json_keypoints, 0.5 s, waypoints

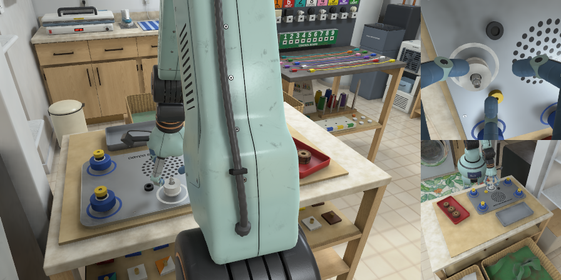R 388 125 74, 17 13 -98, 94 -32 12, 54, tips 0 -35 138, 30 18 137, -30 18 137. Base. Camera -225 36 524, 86 -3 -50, -3 -100 0
{"arm": {"points": [367.3, 109.8, 191.2, 352.9, 137.0, 69.4, 422.8, 113.1, 78.6], "thumb": [0.0, -35.5, 137.6], "index": [30.1, 17.6, 136.8], "middle": [-30.4, 18.0, 136.9]}, "base": [0.0, 0.0, 0.000]}

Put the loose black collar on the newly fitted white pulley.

{"arm": {"points": [390.3, 162.5, 180.0, 363.7, 172.0, 59.5, 423.4, 159.9, 60.7], "thumb": [0.0, -31.2, 133.2], "index": [23.4, 13.6, 132.8], "middle": [-23.7, 13.3, 133.0]}, "base": [-0.1, 0.5, 0.000]}
